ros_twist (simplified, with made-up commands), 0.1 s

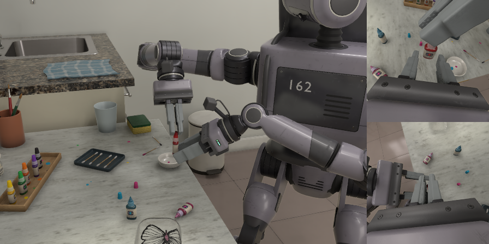R 393 -290 160, 51 37 -78, 58 -82 -1, 9. L 385 -282 93, 33 -80 -50, -92 -38 0, 40. Camera 1160 111 539, -83 -41 -38, -45 90 0

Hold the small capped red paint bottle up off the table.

right_twist: {linear: {x: -0.006, y: 0.029, z: -0.001}, angular: {x: 0.00, y: 0.00, z: 0.00}}
right_gripper: {position: 0.000}
left_twist: {linear: {x: 0.000, y: 0.000, z: 0.000}, angular: {x: 0.00, y: 0.00, z: 0.00}}
left_gripper: {position: 0.040}
